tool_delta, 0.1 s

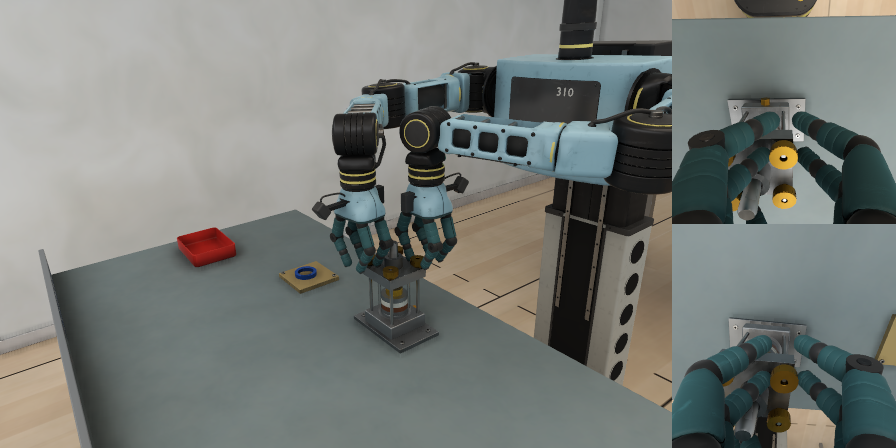R 21 385 795, 0 100 0, -63 0 78, 18, tips 19 -18 131, 19 16 131, -19 20 131, -19 -20 131. L 134 386 799, 0 100 -1, 52 0 -85, 9, tips 19 14 130, 19 -11 129, -19 -20 131, -19 19 131. Base. Camera 530, -2 37 93, 100 6 0

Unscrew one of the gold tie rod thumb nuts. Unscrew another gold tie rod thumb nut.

R499506501500500538508t500497500i500505501m500500500r500498500 L499506500500500535517t500507501i500490502m500499501r500504500 B500500500
